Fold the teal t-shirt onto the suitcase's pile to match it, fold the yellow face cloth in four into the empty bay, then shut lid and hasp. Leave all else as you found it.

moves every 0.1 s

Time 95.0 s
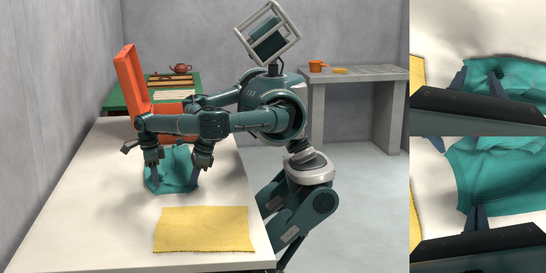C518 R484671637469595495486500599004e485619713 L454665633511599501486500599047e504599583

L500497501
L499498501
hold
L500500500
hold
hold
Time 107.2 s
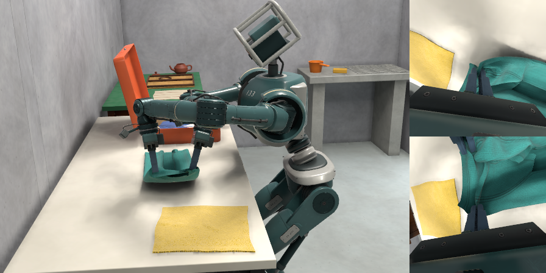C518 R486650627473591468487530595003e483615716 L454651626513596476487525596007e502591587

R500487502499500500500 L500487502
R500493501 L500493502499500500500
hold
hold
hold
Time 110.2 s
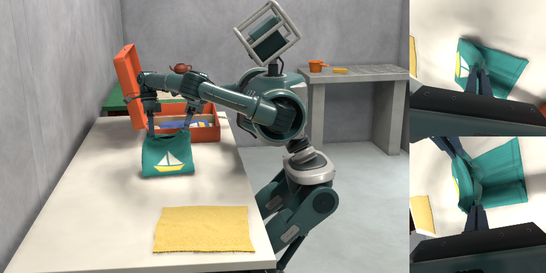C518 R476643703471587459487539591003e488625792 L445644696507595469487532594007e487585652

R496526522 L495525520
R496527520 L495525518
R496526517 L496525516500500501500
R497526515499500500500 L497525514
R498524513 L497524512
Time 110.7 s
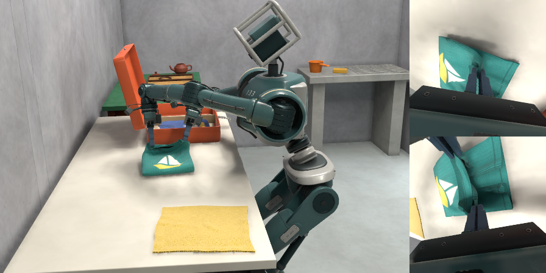C518 R474657713471586457487541590003e502632806 L443657705506595468487533594007e488596664

R498520510 L497520509500501501500e500522511
R498515506 L498514506e497529504
R499508503 L499508502500500501500e497521499
hold
hold
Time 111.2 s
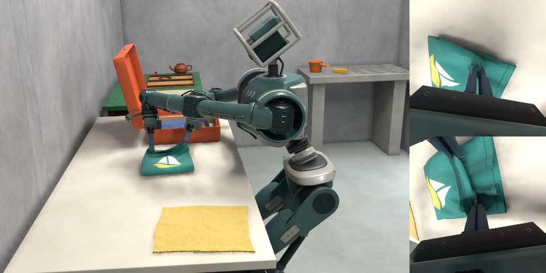C518 R473663715471586457487541590003e507634810 L443663707505595468487532594007e488606666

R500500500
hold
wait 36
Re500490503
Re498480505
Re497476505
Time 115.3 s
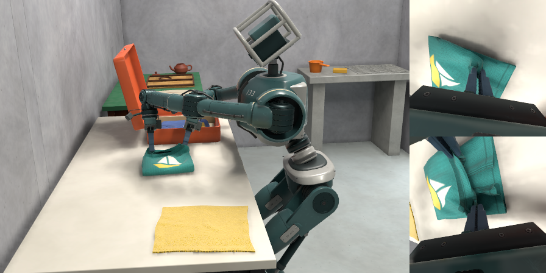C518 R473663715471586457487541591003e506630811 L443663707505595468487532594007e488606666

Re498477506
R500499499e497476504
Re497476503
Re498477503
R500500500499500500500e499476501
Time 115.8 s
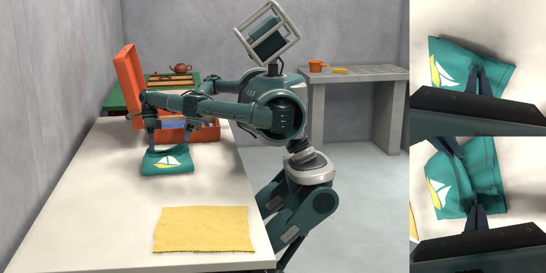C518 R473663715471586457488541590003e505617812 L443663707505595468487532594007e488606666

Re499478500
Re499478500 Le500500500
Re499479499
Re498477496
Re498476495
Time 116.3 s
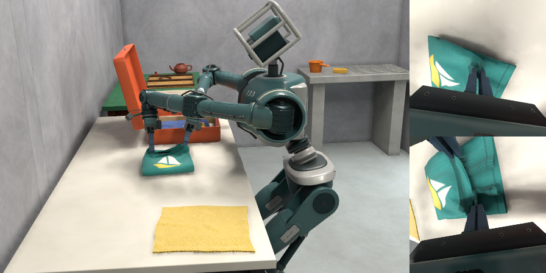C518 R473663715471586457488541590003e504604812 L443663707505595468487532594007e488606666

R500499500e499477495
Re500486497
hold
hold
hold
hold
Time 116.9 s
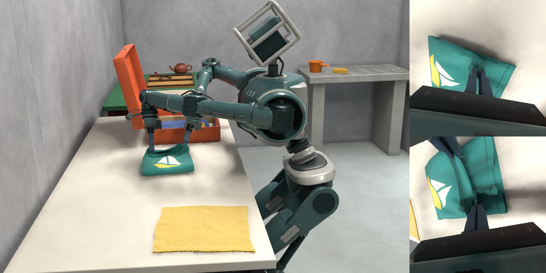C518 R473663715471586457488541590003e504598810 L443663707505595468487532594007e488606666

R500502501503500501510 L499503502502500500505
R499505503507500501513 L499505504505500501510
R499505504510499500500 L499505506507500501500
R499504505512499500507 L499504508509500502505
R499504507513499500500 L499504509510500502500
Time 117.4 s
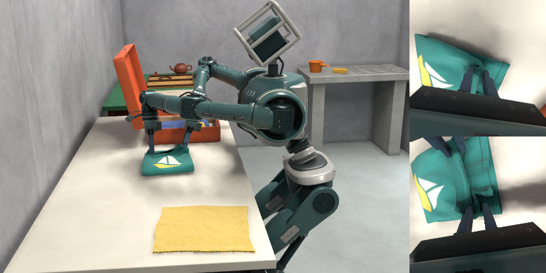C518 R473665717471591471486526596023e499595806 L442665710503598480486521597022e486606662

R499503508514500500500 L499503509510500502500
R499502508513500500500e489486484 L498503510509500501500
R499502508511500501500 L498502509508500501500
R498502507508500501500 L499502508507500501500
R499501506506500501500 L499501507505500501500
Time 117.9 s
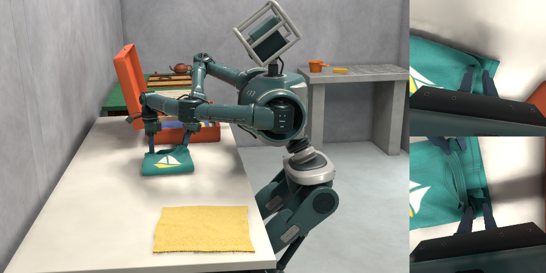C518 R472666721470595490486506599023e494590798 L441666715501600495486505599022e484607656

hold
R500500501
hold
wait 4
R499501503501500500500 L499501504502500500500
R498501507502500500500 L499501509504501500500
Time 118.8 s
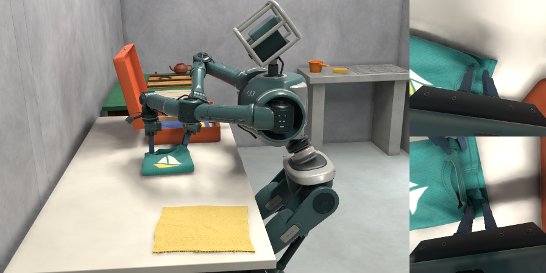C518 R472666722470595493486503599023e494589798 L441666716500600497486503599022e484608656

R497501511503500500500 L499501513505501501500
R497501515503500501500 L498501515506500501500
R498500516 L498500515506500501500
R498499515 L499499515505500501500
R499497509 L500497510503500501500
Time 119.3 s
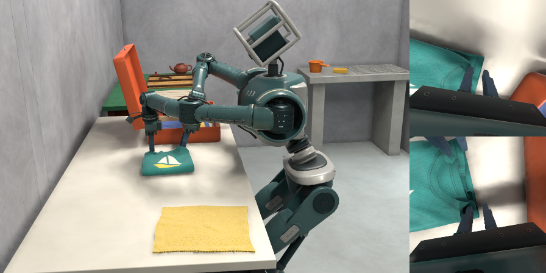C518 R471667730469595496486500599023e498591803 L441666724499600507487493599022e485609659

R501493503500500499503 L499494504501500500503
R501488500 L499488500
R501484500e505489501 L500484500500500500504
R502482500 L500483500
R502483500 L499484499499500500500
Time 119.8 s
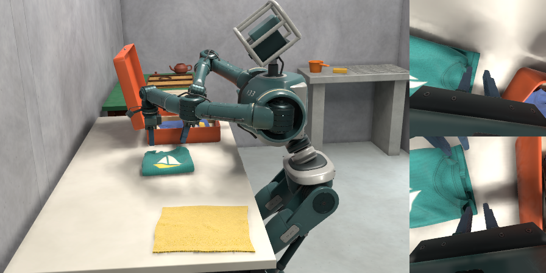C518 R472660731470595496486500599026e501587805 L441660725499600508487492599026e485606660

R502485499 L499485499
R502488498500500500504 L501488498498500499504
R502488495 L501489495498500498500
R502489492500500500503 L500489493498500498500
R501490489 L500490489498500498500
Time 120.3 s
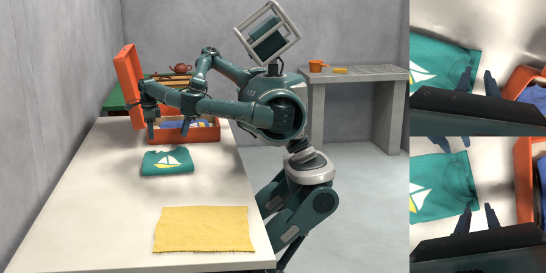C518 R473652729470595496486500599031e502584804 L440653723501600505487495599030e486602661

R502490488 L501490487498500498503
R502492488 L500491487498500498500
R502493488500500500503 L500493487498500498500
R502495489 L501495489499500498500
R501496492 L501496492
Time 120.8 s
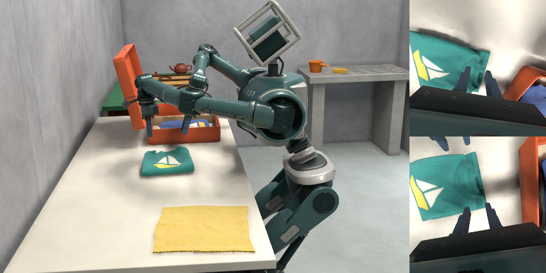C518 R474648722470595496486500599034e498580798 L441648716505600501487499599033e485600657

R500498496 L500498496
hold
L500500500
hold
R501500498 L500500498499500500503
R502500490 L501500490
